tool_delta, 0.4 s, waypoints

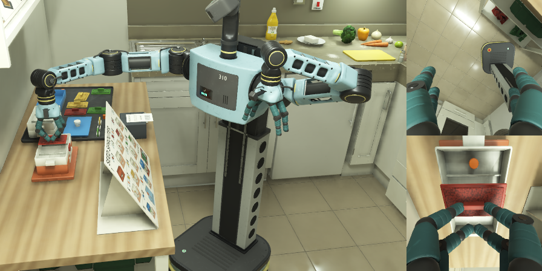R -533 795 1366, 3 99 -11, 98 -1 18, 27, tips 18 -22 131, 19 21 131, -19 7 127, -19 -8 127. L 221 602 1175, 0 100 0, -71 0 70, 112, tips 19 66 131, 19 -66 131, -19 -66 131, -19 66 131. Base. Camera 927, 2 49 87, 100 -4 0

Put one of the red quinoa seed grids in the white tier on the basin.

R505500528500500500486t500510497i500484495m500499500r500501500 L499500500 B500500500
